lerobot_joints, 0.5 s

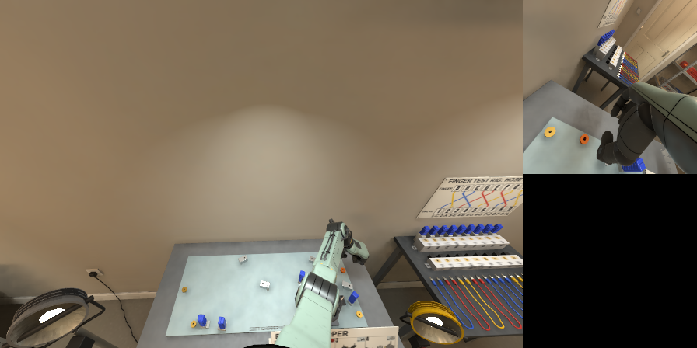R joints 27 39 41 -36 -67 74, 648 -401 148, 0 0 -100, -1 -100 0, 21, tips 22 29 128, 23 84 130, 8 53 90, -13 48 80. Torso joints 807. Base. Camera 117 6 1042, 80 5 -60, 7 -100 0
{"j1.pos": 26.9, "j2.pos": 39.2, "j3.pos": 41.4, "j4.pos": -35.8, "j5.pos": -66.8, "j6.pos": 73.8, "grip.pos": 18, "thumb_x.pos": 22.1, "thumb_y.pos": 28.6, "thumb_z.pos": 128.5, "index_x.pos": 23.1, "index_y.pos": 84.4, "index_z.pos": 130.3, "middle_x.pos": 8.1, "middle_y.pos": 52.6, "middle_z.pos": 89.6, "ring_x.pos": -13.4, "ring_y.pos": 48.4, "ring_z.pos": 79.8, "t1.pos": 806.6, "forward.pos": 0.0, "left.pos": 0.0, "turn_left.pos": 0.0}

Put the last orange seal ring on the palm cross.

{"j1.pos": 26.9, "j2.pos": 39.2, "j3.pos": 41.8, "j4.pos": -35.7, "j5.pos": -67.1, "j6.pos": 73.6, "grip.pos": 18, "thumb_x.pos": 22.2, "thumb_y.pos": 28.7, "thumb_z.pos": 128.5, "index_x.pos": 23.1, "index_y.pos": 84.5, "index_z.pos": 130.3, "middle_x.pos": 8.1, "middle_y.pos": 52.6, "middle_z.pos": 89.7, "ring_x.pos": -13.4, "ring_y.pos": 48.2, "ring_z.pos": 79.5, "t1.pos": 752.6, "forward.pos": 0.1, "left.pos": 0.0, "turn_left.pos": 0.0}
